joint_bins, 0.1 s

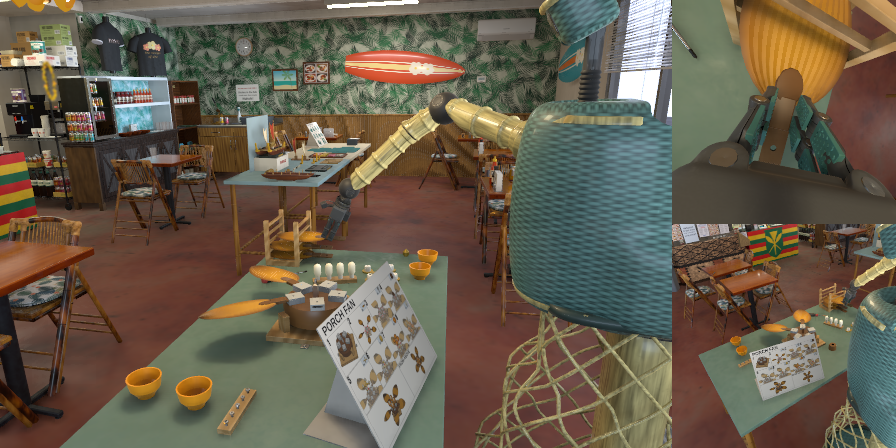R joints 112 37 20 76 -72 -22 19, 943 -508 885, 45 -8 -89, 16 -97 17, 27. Torso joints 730. Base. Camera 141 1298 1491, 38 -88 -27, -92 -39 -2

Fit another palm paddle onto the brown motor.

137 127 115 142 117 137 143 0 128 128 128 128
